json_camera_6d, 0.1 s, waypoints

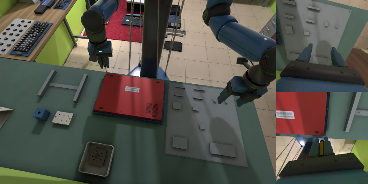R -161 -132 699, -2 52 86, -100 6 -6, 18. L 360 35 567, -1 52 85, 99 14 -7, 63. Base. Camera 633, 2 -52 -86
{"right": {"position": [-0.161, -0.132, 0.699], "rotation": [0.085, 0.854, -0.513, -0.996, 0.064, -0.059], "gripper": 0.018}, "left": {"position": [0.360, 0.035, 0.567], "rotation": [0.157, -0.843, 0.515, 0.987, 0.141, -0.071], "gripper": 0.063}, "base": [0.000, 0.000, 0.000]}

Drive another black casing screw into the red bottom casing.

{"right": {"position": [-0.160, -0.134, 0.691], "rotation": [0.088, 0.854, -0.513, -0.996, 0.066, -0.060], "gripper": 0.000}, "left": {"position": [0.359, 0.035, 0.567], "rotation": [0.148, -0.847, 0.511, 0.989, 0.136, -0.061], "gripper": 0.063}, "base": [0.000, 0.000, 0.000]}
